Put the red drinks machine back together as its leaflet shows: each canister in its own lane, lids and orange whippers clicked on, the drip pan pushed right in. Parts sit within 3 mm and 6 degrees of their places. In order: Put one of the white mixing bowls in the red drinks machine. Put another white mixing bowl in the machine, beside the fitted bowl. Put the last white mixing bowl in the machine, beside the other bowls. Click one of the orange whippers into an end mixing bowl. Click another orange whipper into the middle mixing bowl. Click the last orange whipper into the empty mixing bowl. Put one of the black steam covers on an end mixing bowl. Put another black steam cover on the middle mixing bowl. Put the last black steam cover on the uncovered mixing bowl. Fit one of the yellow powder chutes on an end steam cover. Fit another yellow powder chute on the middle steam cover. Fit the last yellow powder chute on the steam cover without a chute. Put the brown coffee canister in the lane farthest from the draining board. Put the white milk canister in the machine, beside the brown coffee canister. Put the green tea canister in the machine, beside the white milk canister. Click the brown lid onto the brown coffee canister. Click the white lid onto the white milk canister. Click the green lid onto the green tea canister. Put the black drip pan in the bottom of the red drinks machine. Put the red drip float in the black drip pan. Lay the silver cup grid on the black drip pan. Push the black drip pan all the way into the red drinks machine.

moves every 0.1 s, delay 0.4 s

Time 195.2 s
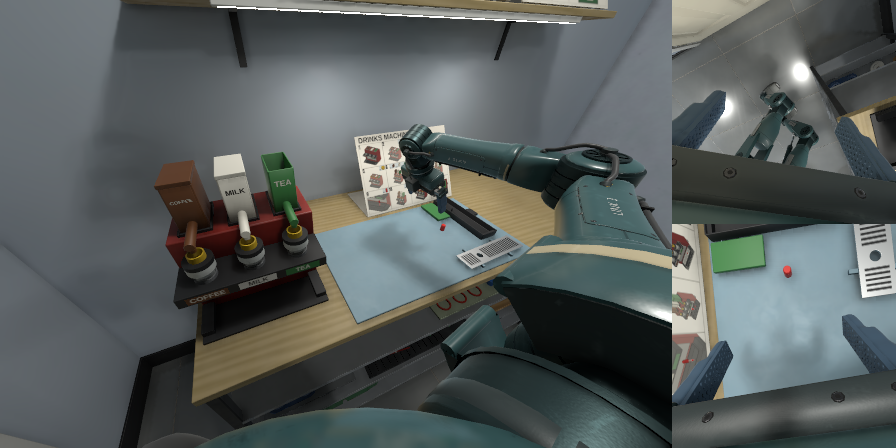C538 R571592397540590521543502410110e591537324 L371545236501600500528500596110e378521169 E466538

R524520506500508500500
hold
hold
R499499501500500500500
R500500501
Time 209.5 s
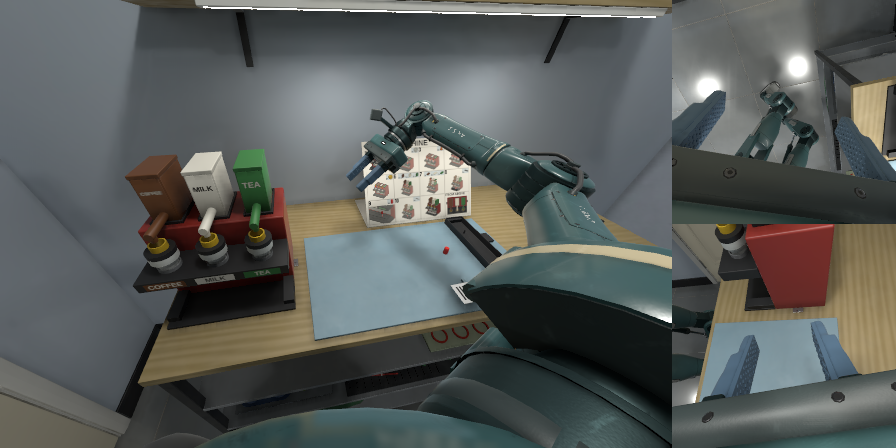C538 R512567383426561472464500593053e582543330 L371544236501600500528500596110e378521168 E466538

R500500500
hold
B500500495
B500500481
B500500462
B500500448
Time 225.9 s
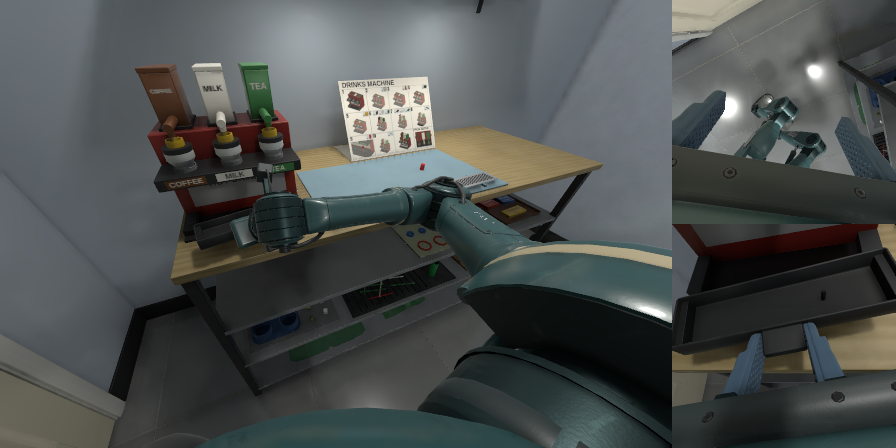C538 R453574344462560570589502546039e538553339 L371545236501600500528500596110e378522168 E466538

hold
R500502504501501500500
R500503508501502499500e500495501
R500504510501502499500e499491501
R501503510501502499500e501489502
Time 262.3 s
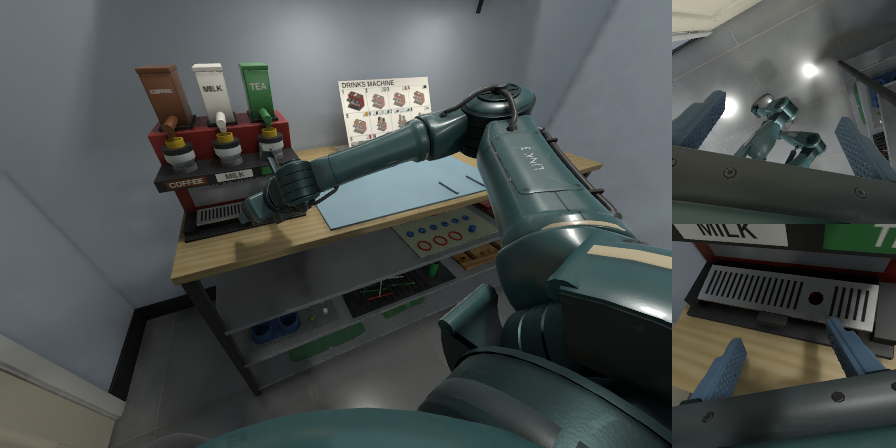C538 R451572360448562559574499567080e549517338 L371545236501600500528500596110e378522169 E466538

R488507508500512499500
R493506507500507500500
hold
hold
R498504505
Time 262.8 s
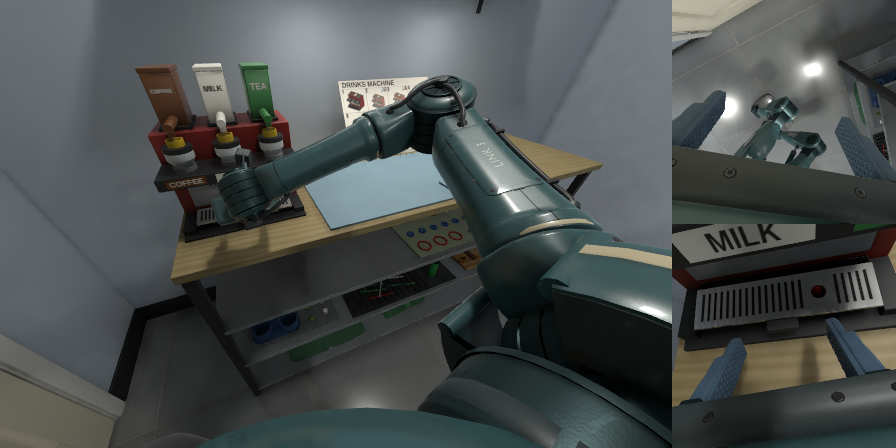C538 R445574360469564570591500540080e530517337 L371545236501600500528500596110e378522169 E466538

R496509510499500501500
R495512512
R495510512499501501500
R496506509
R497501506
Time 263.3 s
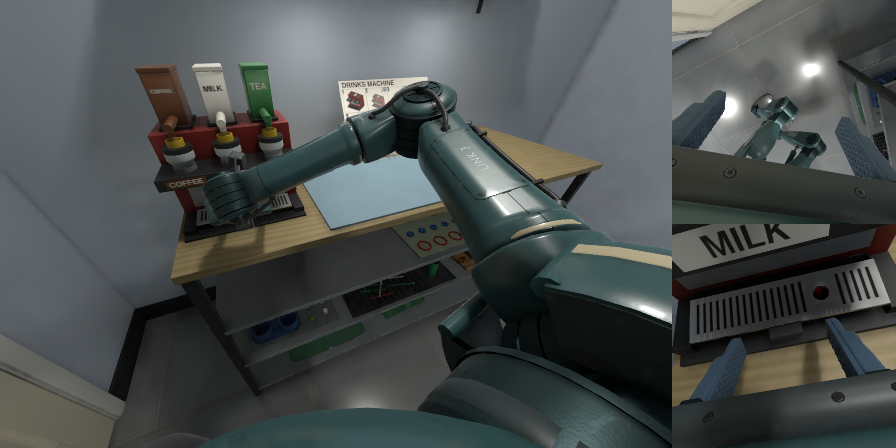C538 R443576363472564571593500537080e528519337 L371545236501600500528500596110e378522169 E466538

R498499505
R497499505e499497499
R498499505
R498499505
R498499505
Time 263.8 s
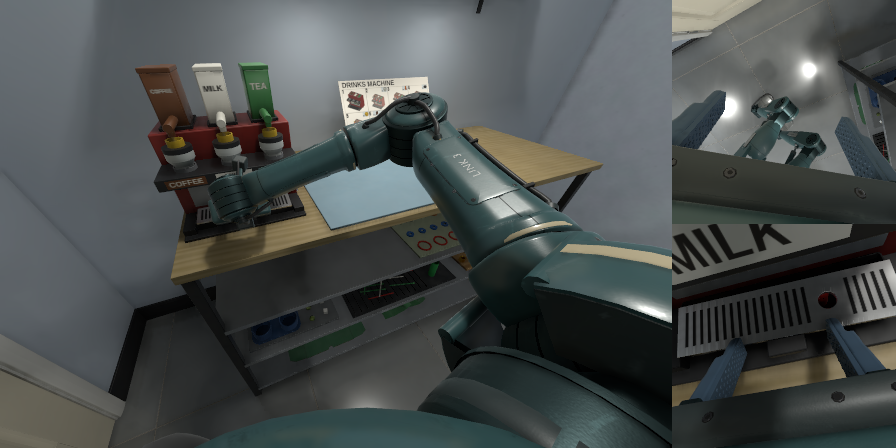C538 R441579368472565571593502536080e527521338 L371545236501600500528500596110e378522169 E466538

R498499504
R499499504
R499500504
R499499505
R499499506
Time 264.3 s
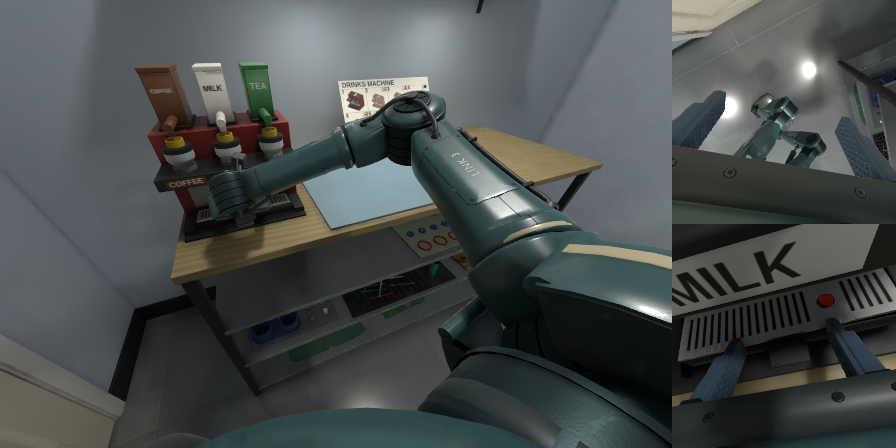C538 R440579370472565571593502536080e526520337 L371544236501600500528500596110e378521169 E466538

hold
R500500504501501501500
R503498495
R507497484
R510495475
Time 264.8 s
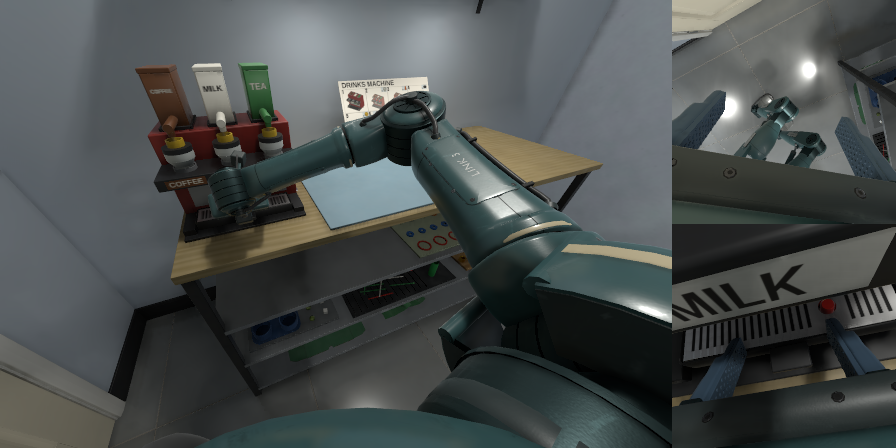C538 R439578371471565570593502537080e526520338 L371544236501600500528500596110e378521169 E466538

R510495475e504492499
R506497484
hold
hold
hold
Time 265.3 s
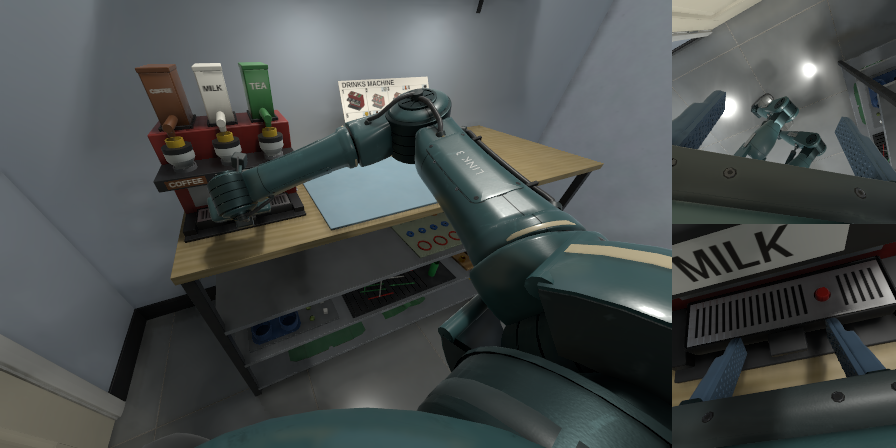C538 R442577364471564571593502536080e529518337 L371545236501600500528500596110e378521169 E466538

R521497496
R542494492
R552492491
R550493491e548494498
R550493490
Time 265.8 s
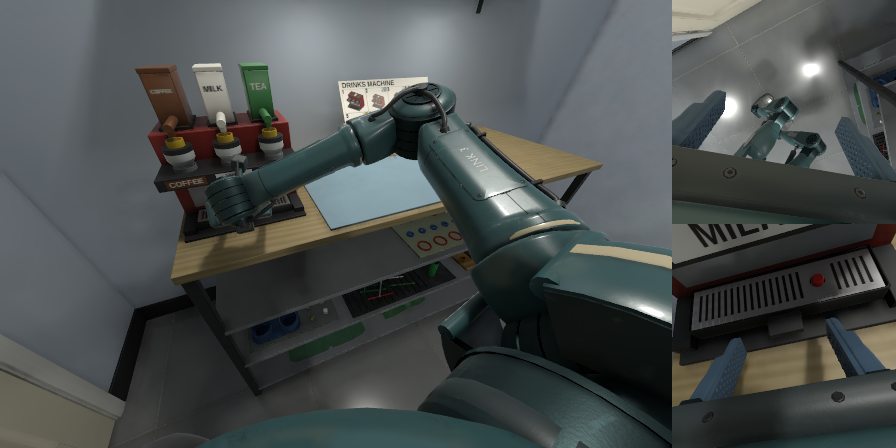C538 R446576360471564571593502536080e532517338 L371545236501600500528500596110e378522168 E466538

R547494491
R531497494
R511499498
hold
hold
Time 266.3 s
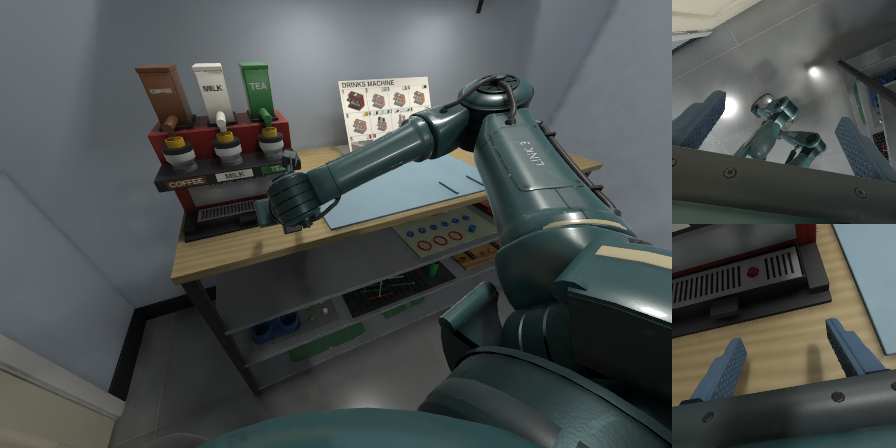C538 R472572355471564571593502536080e558516336 L371545236501600500528500596110e378522169 E466538

hold
hold
hold
hold
hold
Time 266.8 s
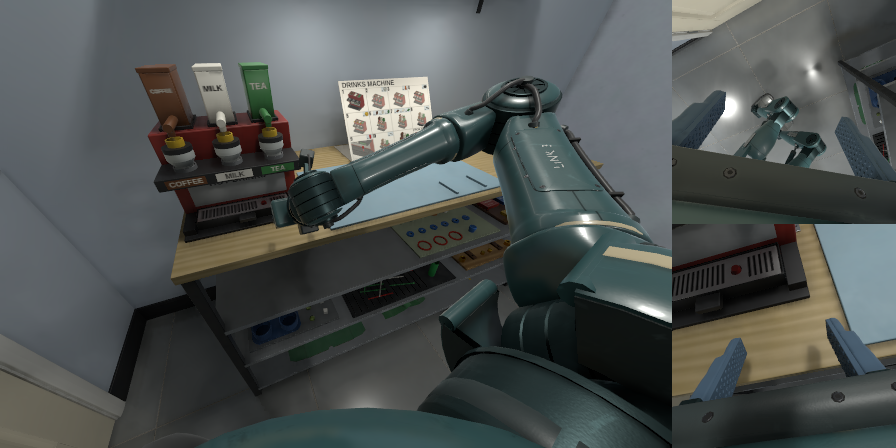C538 R475572355471564571593502536080e561516336 L371545236501600500528500596110e378522169 E466538

hold
hold
hold
hold
hold
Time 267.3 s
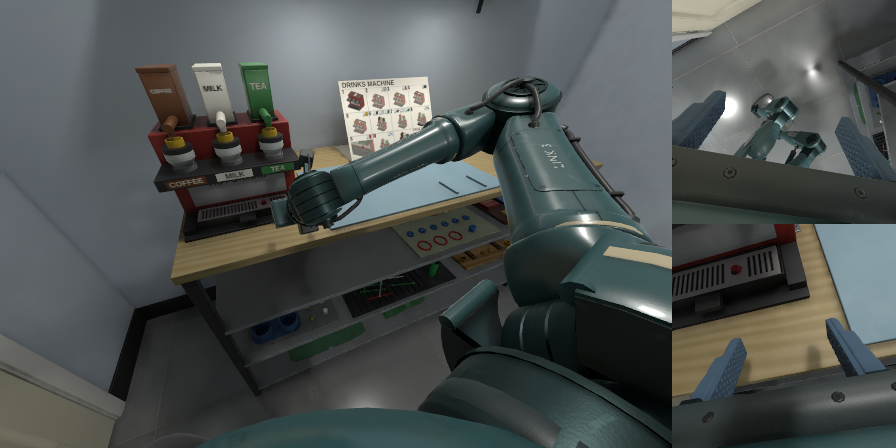C538 R475572355471564571593502536080e561516336 L371545236501600500528500596110e378521169 E466538

done
